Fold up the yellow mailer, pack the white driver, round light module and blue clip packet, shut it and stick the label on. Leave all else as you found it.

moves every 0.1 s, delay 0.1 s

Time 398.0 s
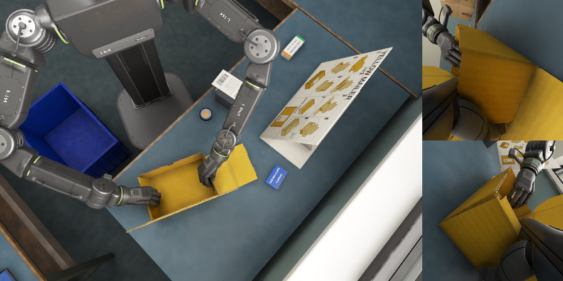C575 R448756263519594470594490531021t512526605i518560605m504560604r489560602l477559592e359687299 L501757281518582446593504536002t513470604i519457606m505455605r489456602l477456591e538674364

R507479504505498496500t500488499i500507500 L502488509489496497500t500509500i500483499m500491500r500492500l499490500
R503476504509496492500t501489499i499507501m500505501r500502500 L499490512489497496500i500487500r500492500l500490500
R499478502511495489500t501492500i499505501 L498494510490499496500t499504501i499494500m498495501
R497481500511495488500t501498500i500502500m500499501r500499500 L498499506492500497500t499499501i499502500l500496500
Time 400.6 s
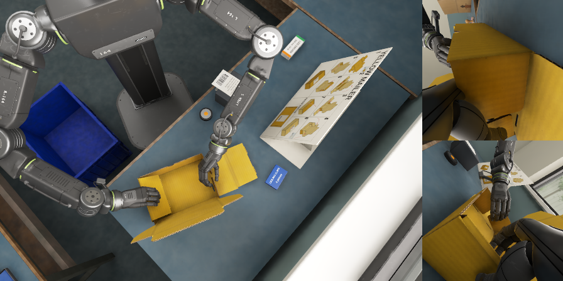C575 R450746264535592485589471535035t513517604i518566605m503564605r489560602l477562592e357689300 L503752280528562426592506539018t512476605i518445606m503445606r489445602l477443591e544686377

Rt500507499i500496500r500499500l500499500
Rt500505499i500497500
Rt500503500i500498500m500499500 Lt500493500i500507500m500506500r500504500l500505500
Ri500499500
Rt500502500 Li500507500m500506500r500504500l500505500
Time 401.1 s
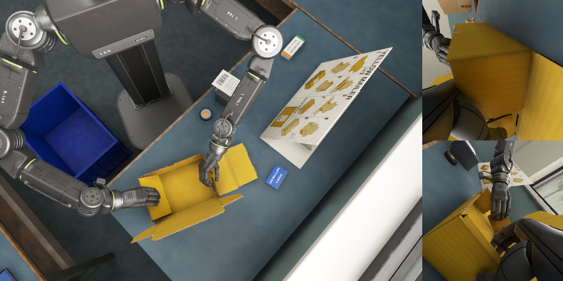C575 R450746264535592485589471535034t513518604i518565605m503563605r490559602l477561592e357689300 L504752280528561426592506539016t512475605i518447606m503446606r489446602l476444591e544687377

Lt500494499i500507499m500506499r500505500l500505500
Rm501500500 Lt500494500i500507500m500506500l500505500
Ri500499500 Lm500506500r500505500l500505500
Lt501492497i500504498m500502499r500507500l500507500
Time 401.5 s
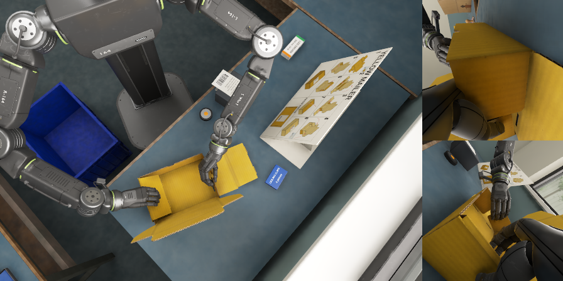C575 R450746264535592485589471535035t513517605i518566605m503564605r490559602l477561592e357689300 L504752280528561426592506539001t512468605i518455606m503454606r489452602l476451592e544687377

Lt503475487i499512494m501505496r500507500
Rt500502500m499500500 Lt506462475i498518490m501509494r501505498l501503500
Lt507460472i498519489m501509494r502507497l502503499
L499501501501500500500t507460472i497520489m500510494r502508496l502504499
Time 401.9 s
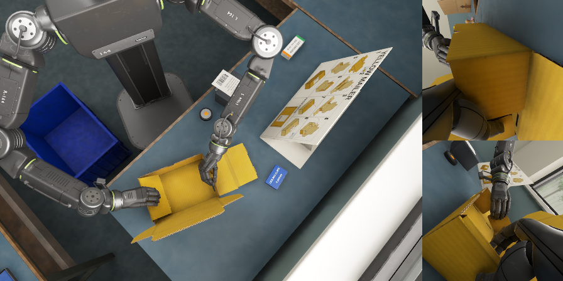C575 R450746264535592485589471535035t513517605i518566606m504564605r490559602l477561592e357689300 L503752280528561426592506539000t512467605i518458605m504456605r489455603l476455592e544687377

L499503501503500501500t507461473r501507497
L499505502505500502500
L500506503506499503500r501507497
L500507503507499504500
